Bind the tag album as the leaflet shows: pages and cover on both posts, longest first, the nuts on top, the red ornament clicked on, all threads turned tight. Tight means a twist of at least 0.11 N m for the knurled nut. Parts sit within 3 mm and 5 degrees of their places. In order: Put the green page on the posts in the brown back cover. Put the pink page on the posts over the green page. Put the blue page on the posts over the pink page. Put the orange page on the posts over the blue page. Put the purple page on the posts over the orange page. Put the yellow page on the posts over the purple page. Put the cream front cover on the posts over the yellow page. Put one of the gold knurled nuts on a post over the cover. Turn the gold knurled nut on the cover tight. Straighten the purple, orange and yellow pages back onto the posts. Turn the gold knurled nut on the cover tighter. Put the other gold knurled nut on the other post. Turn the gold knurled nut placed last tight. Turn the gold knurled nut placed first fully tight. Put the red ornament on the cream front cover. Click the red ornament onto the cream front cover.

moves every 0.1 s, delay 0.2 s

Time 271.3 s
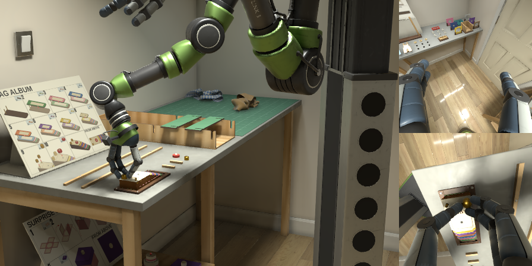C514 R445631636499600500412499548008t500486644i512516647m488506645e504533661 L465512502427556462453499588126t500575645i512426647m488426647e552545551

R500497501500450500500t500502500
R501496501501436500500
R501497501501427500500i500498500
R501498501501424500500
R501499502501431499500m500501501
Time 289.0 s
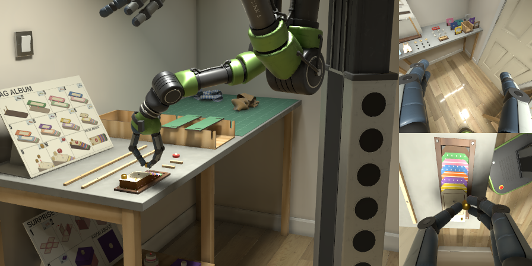C514 R459624642501600501598499479008t500486645i512510646m488511647e552546672 L465512502427557462453499588126t500575645i512426647m488426647e552545551

R492503482498483501500
R495503490499490501500
hold
hold
hold
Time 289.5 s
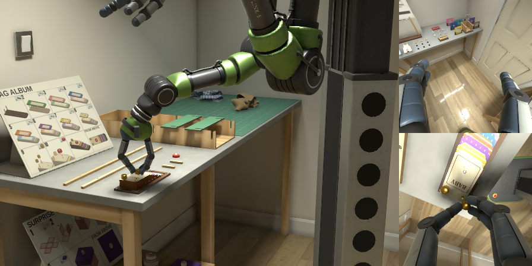C514 R454626630500600501599500515008t500486645i512510646m488511647e546546669 L465512502427557462453499588126t500575645i512426647m488426647e552545551

hold
R498502502499500500500
R496504505t500504499m500495498
R495505506
R496505505
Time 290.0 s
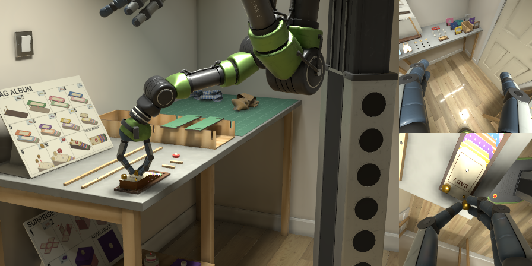C514 R454626630500600500599500517008t500486645i512510646m488511647e546546669 L465512502427557462453499588126t500575645i512426647m488426647e552545551

R498505503
R500504502
R501504501500502500500
R501503501500504500500
R501503501500507500500
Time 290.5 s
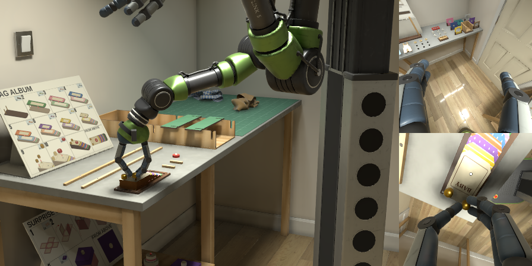C514 R452628631500600500599500517008t500486645i512510646m488510647e544546668 L465512502427557462453499588126t500575645i512426647m488426647e552545551

R500503501500511500500
R501504501500518500500
R501504501500526500500
R501503501500536500500
R501502502500547500500
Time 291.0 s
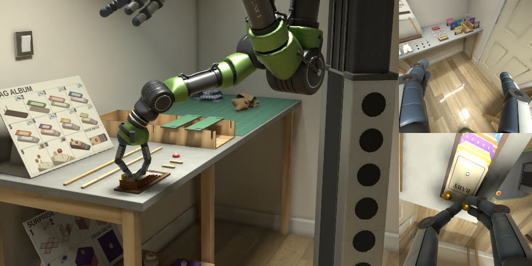C514 R452630631500600500600500502007t500486645i512510646m488509646e543546668 L465512502427556462453499588126t500575645i512426647m488426647e552545551

R501501502500557500500
R501501502500564500500
R500499502501568500500
R500498502501571500500
R501498502501572500500
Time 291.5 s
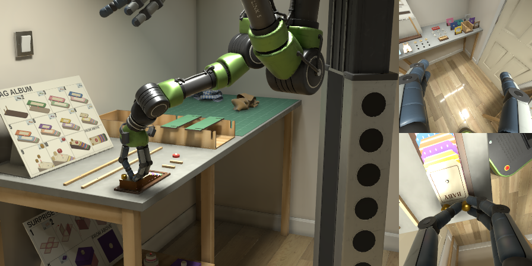C514 R453631631501600498578498438006t500486645i512510646m488509646e537545663 L465512502427557462453499588126t500575645i512426647m488426647e552545551

R501498501501572500500
R502498501501571499500
R502498501501571498500
R502498501501571498500
R502498501501572498500
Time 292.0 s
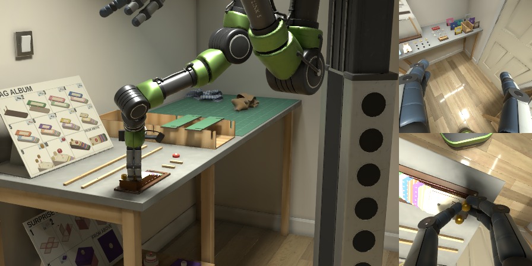C514 R453631631499600498492498400006t500486645i512510646m488509646e522540655 L465512502427556462453499588126t500575645i512426647m488426647e552545551

R502498501500572498500
R502498501500572498500
R502498500499571498500
R502498500499571498500
R502498500499571498500
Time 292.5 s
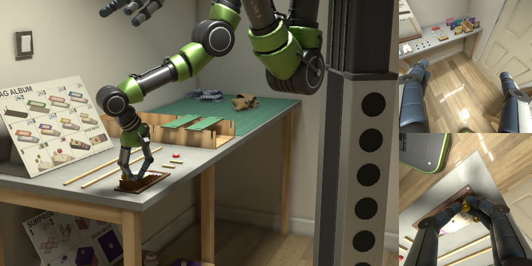C514 R453631631498600500413498451006t500486645i512510646m488509646e510535653 L465512502427557462453499588126t500575645i512426647m488426647e552545551

R502499500499571498500
R501499499499571499500
R501499499499571499500
R501499499499571499500
R501498499499571499500
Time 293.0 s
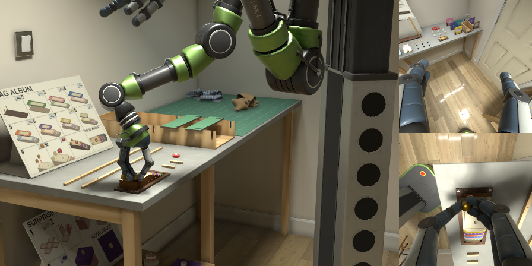C514 R453631631499600500411499545006t500486645i512510646m488509646e512537660 L465512502427557462453499588126t500575645i512426647m488426647e552545551

R501499499499571500500
R501499499499571500500
R500499500499571500500
R500498500499571500500
R500499500499568501500
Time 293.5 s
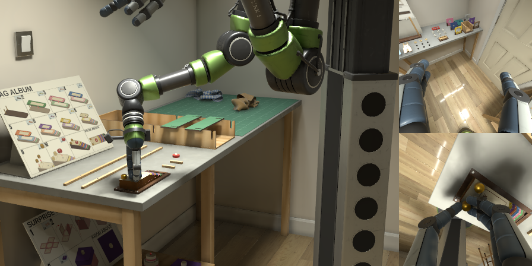C514 R453631631500600501488499599006t500486645i512510646m488509646e527543666 L465512502427556462453499588126t500575645i512426647m488426647e552545551

R500499500499564501500
R500499500499557502500
R500498500499549502500
R499498499499538502500
R500499499499528502500
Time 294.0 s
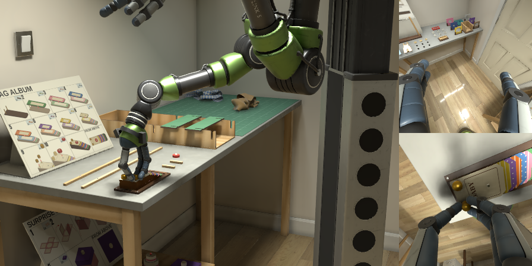C514 R453631631501600501569499572006t500486645i512510646m488509646e541545668 L465512502427557462453499588126t500575645i512426647m488426647e552545551

R500499499499517501500
hold
R500499500
hold
hold
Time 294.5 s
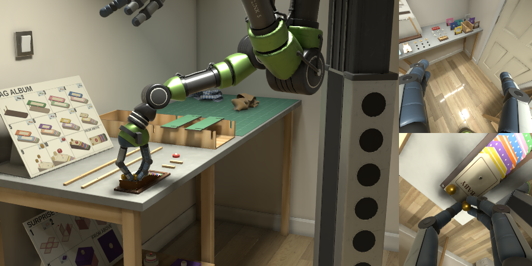C514 R452631631500600499588500547006t500486645i512510646m488510646e544546669 L465512502427556462453499588126t500575645i512426647m488426647e552545551

hold
R501499500500496500500
R501500501500492500500
R501500501500485500500
R501501501500480500500
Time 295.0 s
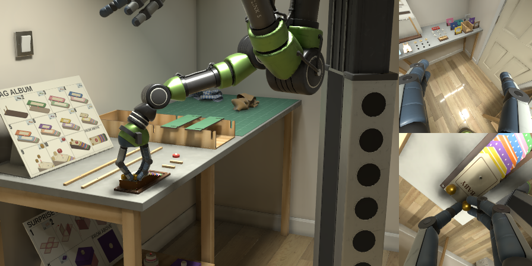C514 R452630631500600499587500548006t500487645i512511646m488510646e544546669 L465512502427556462453499588126t500575645i512426647m488426647e552545551

R501501500500477500500
R501501500500476500500t500504498i500497500m500497499
R501500500499478501500
R501500500499481501500
R501500500499487500500
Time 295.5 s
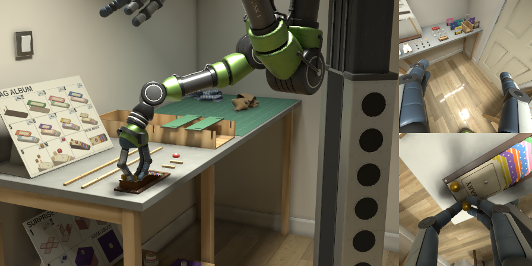C514 R453631631500600500571500570007t500486645i512511647m488510646e542545669 L465512502427556462453499588126t500575645i512426647m488426647e552545551

hold
R500501500500497500500
hold
hold
hold
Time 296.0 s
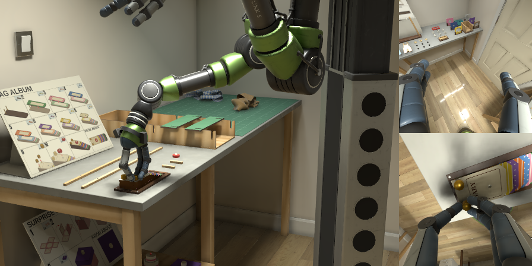C514 R453631631500600499560500580007t500487645i512511647m488509646e541545668 L465512502427556462453499588126t500575645i512426647m488426647e552545551

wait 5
Rt500502499i500498499m500499499
Rt500501500i500499500m500499500
R501500501t500499500i500501500m500501500
Rt500497500i500503500m500503500
R501500501t500496500i500504500m500504500
hold
Rt500499500
Rt500502500i500503501
Rt500502500
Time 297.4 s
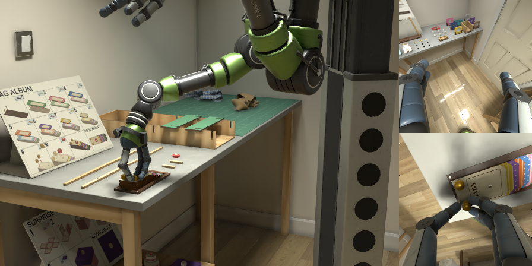C514 R452631631500600500560500580014t500483645i512514646m488513647e541545668 L465512502427557462453499588126t500575645i512426647m488426647e552545551

hold
R501499500i500503501
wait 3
R501499501500497500500
R501498501500491500500
R501496501500480500500
R501494500500467500500i500501500m500502500
R501492500500451500500t500499500
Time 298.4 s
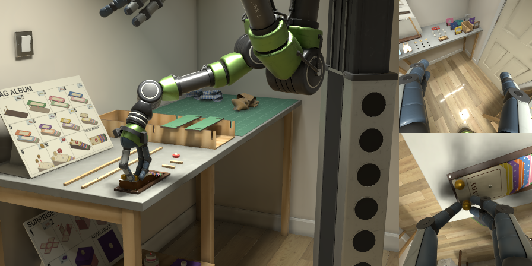C514 R453631631500600500558500582014t500484645i512517647m488514647e541545668 L465512502427556462453499588126t500575645i512426647m488426647e552545551

R501491500499439500500i500500499m500502500
R502493500499430500500i500499499
R502495501499426500500t500499501
R502497501499425500500
R502498501499424499500
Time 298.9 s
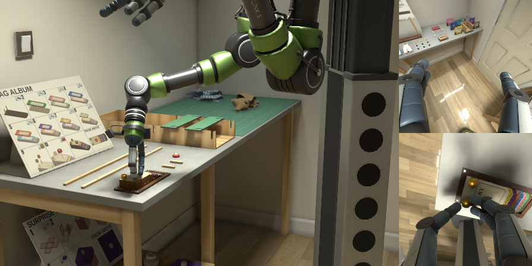C514 R453628631500600501496499600016t500484645i512517647m488516647e532544667 L465512502427556462453499588126t500575645i512426647m488426647e552545551

R502498501500424499500
R502498501500424499500
R502498501501424499500
R502498502501424499500
R502498502502424499500
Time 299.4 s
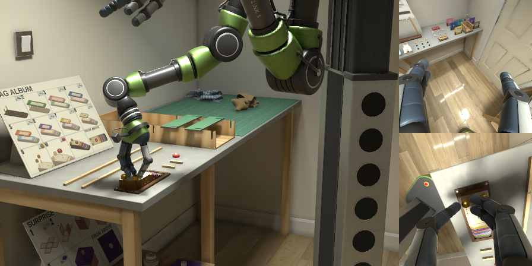C514 R453628631498600499412499547017t500483646i512517647m488516647e516539661 L465512502427557462453499588126t500575645i512426647m488426647e552545551

R502498502502424499500
R501498502502424500500
R501499502502424500500
R501499502501424500500
R500498502501424500500
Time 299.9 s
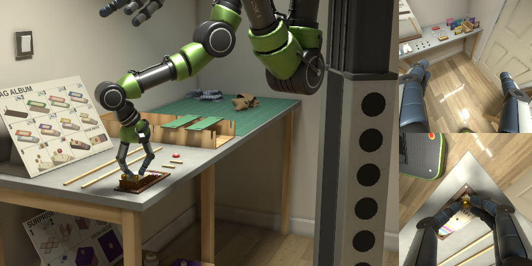C514 R453628631499600498415498448017t500483646i512517647m488516647e511535654 L465512502427557462453499588126t500575645i512426647m488426647e552545551

R500498502501424501500
R500499501502424501500
R500499501502424502500
R500499501501424502500
R500499501500424502500
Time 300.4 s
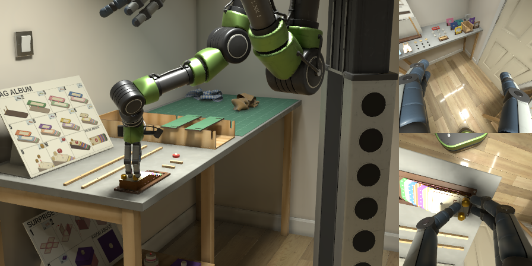C514 R453628632501600498502498400017t500483646i512517647m488516647e523540655 L465512502427557462453499588126t500575645i512426647m488426647e552545551

R500499501500424502500
R500500500500427502500
R500500500500430502500
R500502500499437503500
R500504500499444503500
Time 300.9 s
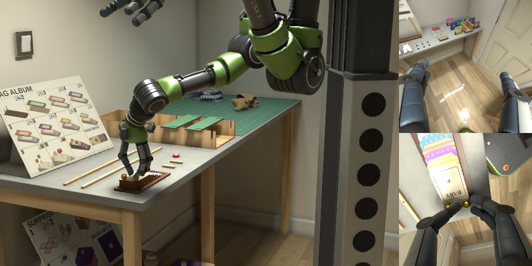C514 R453628631502600499587498451017t500483646i512517647m488516647e538545664 L465512502427556462453499588126t500575645i512426647m488426647e552545551

R499505500498458503500
R499505500499471502500
R499504500499483502500
hold
hold
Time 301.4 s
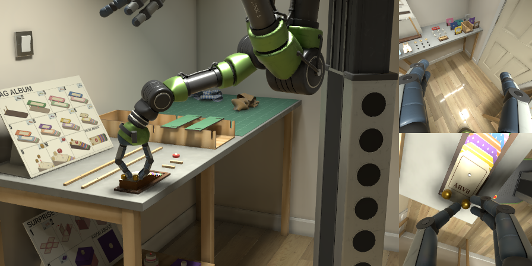C514 R453630631501600500598499520017t500483646i512517647m488516647e544546668 L465512502427557462453499588126t500575645i512426647m488426647e552545551

hold
hold
hold
Rt500506500i500495500m500495500
hold
Rt500506500i500495500m500494500
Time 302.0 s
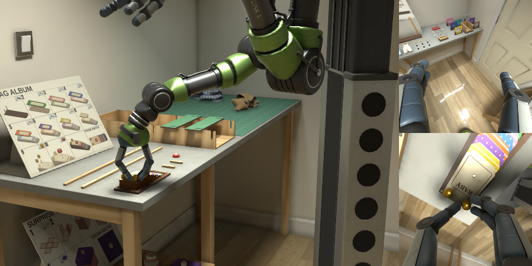C514 R452630631500600500596500528017t500483646i512517647m488516647e544546668 L465512502427556462453499588126t500575645i512426647m488426647e552545551

Rt500500499i500495500m500494500
Rt500504498i500498499m500498499
Rt500507497i500496498m500496498
R500500501500502500500t500508497
R500499501500506500500
R500499501500513500500t500506498m500496498
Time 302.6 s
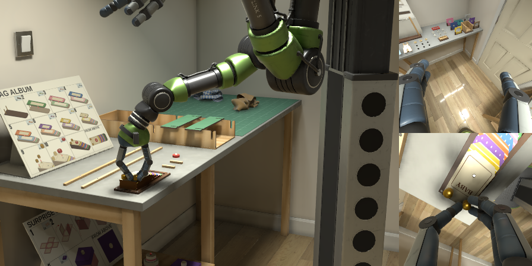C514 R452630631500600500596500527008t500487646i512513647m488512647e544546669 L465512502427556462453499588126t500575645i512426647m488426647e552545551

R501499501500523500500
R501499501500533500500
R501499501500543500500t500504499i500497499m500497499
R501499501500551500500
R500499502500558500500t500505498
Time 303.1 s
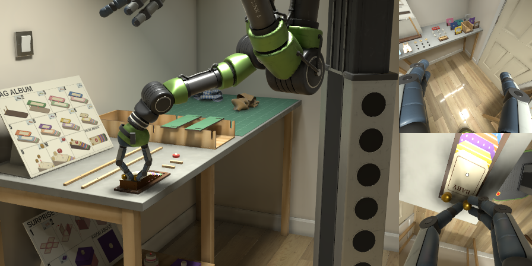C514 R452631631501600500600499501007t500488645i512512646m488511646e543546668 L465512502427556462453499588126t500575645i512426647m488426647e552545551

R500499502500563501500t500506498i500497499
R500499502501566501500m500496499
R501499501501567500500
R501499501501567500500
R502499501501567499500i500496499
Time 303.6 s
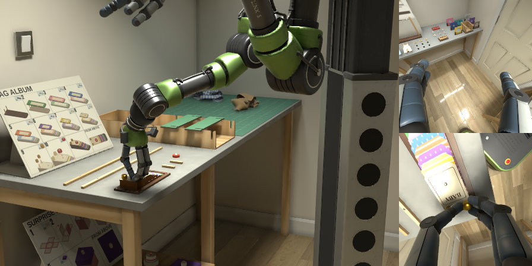C514 R452631632500600498569499428007t500488646i512512646m488511647e535544662 L465512502427556462453499588126t500575645i512426647m488426647e552545551

R502499501501567499500
R502499501500567499500
R502499500500567498500
R502499500500567498500
R502499500500567498500
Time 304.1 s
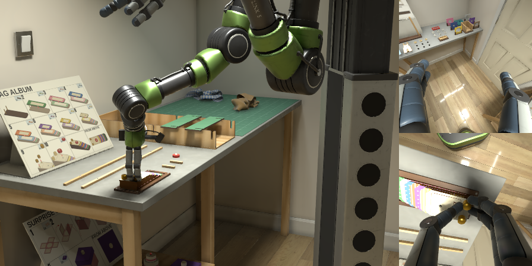C514 R453631632499600499485499401007t500488646i512512646m488511647e521540654 L465512502427556462453499588126t500575645i512426647m488426647e552545551

R502499500500567498500
R502499499499567498500
R501499499499567499500
R501499499499567499500
R501499499498568499500
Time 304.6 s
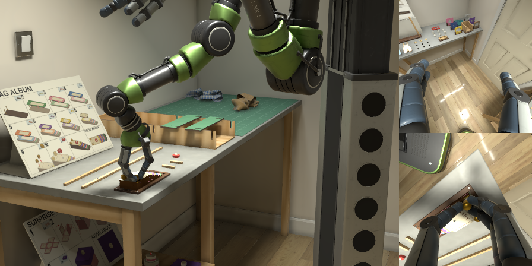C514 R453631632499600500413499452006t500488646i512512646m488511647e509534653 L465512502427557462453499588126t500575645i512426647m488426647e552545551

R501499499498568499500
R500499499498568499500
R500499499498567499500
R500499499498567500500
R500499499498568500500
